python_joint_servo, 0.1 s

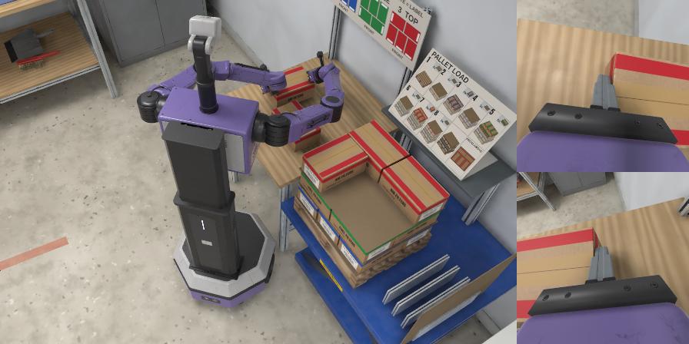R joints 72 41 92 54 119 41 -69, 731 -251 101, 55 56 -62, 69 -72 -3, 0. L joints 87 -18 66 53 35 99 88, 581 -79 96, 50 36 -79, 63 -78 5, 0. Torso joints 682. Base. Camera -1067 -502 1705, 57 17 -80, 26 -97 -2
right.servo_j([1.255, 0.715, 1.608, 0.941, 2.085, 0.723, -1.202])
right.gripper.move(0.000)
left.servo_j([1.518, -0.307, 1.146, 0.931, 0.603, 1.733, 1.539])
left.gripper.move(0.000)
torso.move(0.682)
base.move(0.000, 0.000, 0.000)

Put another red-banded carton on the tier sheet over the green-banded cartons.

right.servo_j([1.352, 0.772, 1.565, 1.057, 2.031, 0.746, -1.080])
left.servo_j([1.623, -0.283, 1.187, 0.992, 0.637, 1.796, 1.491])
